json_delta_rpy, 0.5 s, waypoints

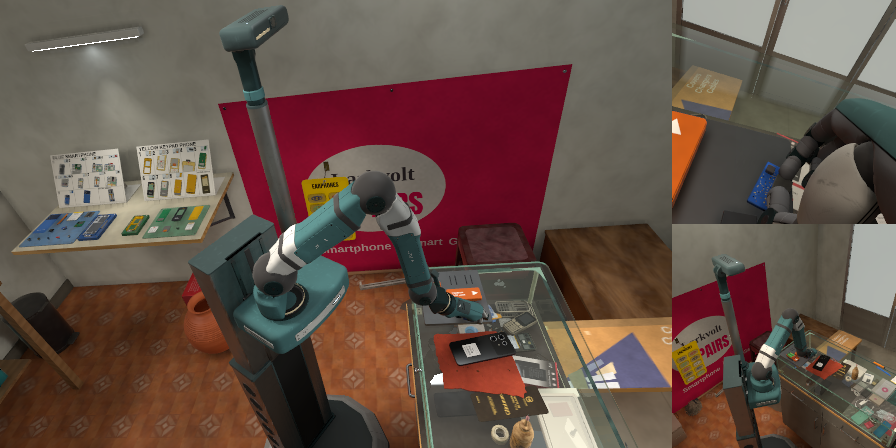R 445 365 1010, -4 37 -93, 96 28 7, 3, tips 18 33 106, 18 59 108, 6 43 67. Base. Camera 732 -439 2043, -55 57 -61, 78 61 -13

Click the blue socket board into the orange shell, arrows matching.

{"arm": {"position": {"x": -33.1, "y": -1.6, "z": 23.9}, "rotation": {"roll": -1.8, "pitch": -3.1, "yaw": 5.8}, "grip": 0.00, "thumb": {"thumb_x": 0.1, "thumb_y": 1.0, "thumb_z": -1.0}, "index": {"index_x": 0.3, "index_y": -2.9, "index_z": -1.2}, "middle": {"middle_x": -0.1, "middle_y": -0.1, "middle_z": 0.3}}}
